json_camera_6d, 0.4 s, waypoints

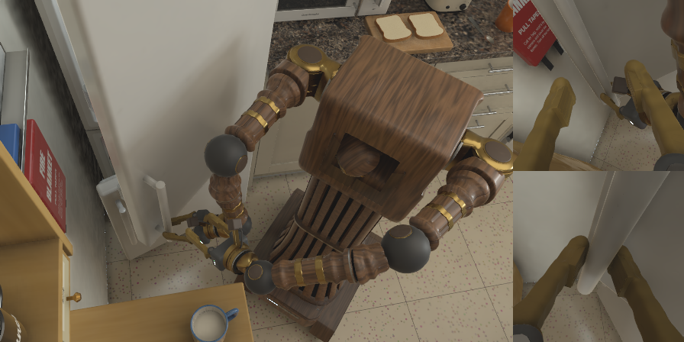R -245 164 1337, -94 10 32, 8 -86 50, 21. L -129 135 1128, -66 -43 61, 74 -50 45, 50. Camera 2087, 9 -50 -86
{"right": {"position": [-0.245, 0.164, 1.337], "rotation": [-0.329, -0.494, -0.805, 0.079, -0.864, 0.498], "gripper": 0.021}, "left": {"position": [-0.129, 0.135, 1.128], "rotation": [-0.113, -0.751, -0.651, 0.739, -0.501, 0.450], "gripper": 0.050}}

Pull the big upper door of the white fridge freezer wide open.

{"right": {"position": [-0.200, 0.185, 1.331], "rotation": [-0.330, -0.458, -0.825, -0.019, -0.871, 0.491], "gripper": 0.000}, "left": {"position": [-0.129, 0.135, 1.128], "rotation": [-0.113, -0.751, -0.651, 0.739, -0.501, 0.450], "gripper": 0.050}}
